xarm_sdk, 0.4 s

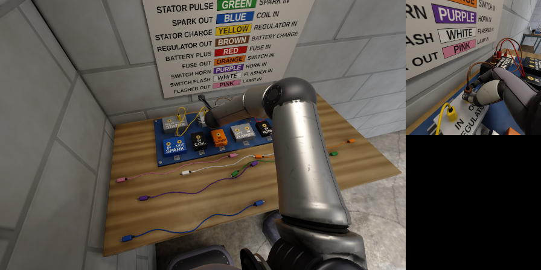R 672 -219 79, 72 18 -68, 26 -97 2, 4, tips 13 26 105, 13 49 106, 5 38 55, -8 35 49. Base. Head -14 52. Camera 125 -20 613, 60 -15 -78, -25 -97 0
arm.set_servo_cartesian([672.2, -218.8, 78.5, 178.7, -47.5, 15.8])
arm.set_gripper_position(44)
arm.move_thumb(13.4, 26.4, 104.8)
arm.move_index(13.2, 48.8, 105.9)
arm.move_middle(5.5, 37.6, 55.3)
arm.move_ring(-8.5, 34.9, 49.4)
base.move(0.0, 0.0, 0.0)
head.move(-14.2, 51.5)

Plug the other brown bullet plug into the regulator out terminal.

arm.set_servo_cartesian([672.3, -218.6, 70.3, 178.5, -47.4, 16.0])
arm.set_gripper_position(0)
arm.move_thumb(13.6, 33.5, 102.5)
arm.move_index(14.2, 41.6, 103.2)
arm.move_middle(5.5, 37.6, 55.2)
arm.move_ring(-8.4, 35.4, 48.9)
base.move(-0.2, 0.0, 0.0)
